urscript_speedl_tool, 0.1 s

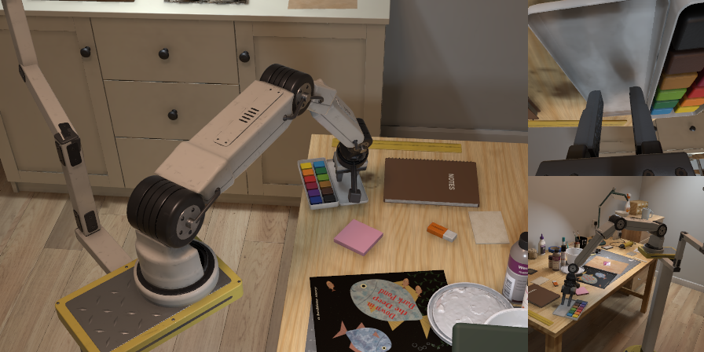R 130 1184 1440, -6 91 42, -99 0 -15, 24. Camera 1209, -3 63 77, 100 5 0

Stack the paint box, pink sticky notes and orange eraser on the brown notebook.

speedl(in_tool([-0.003, 0.000, 0.011, 0.01, 0.00, 0.04]), a=5)
rq_move(165)
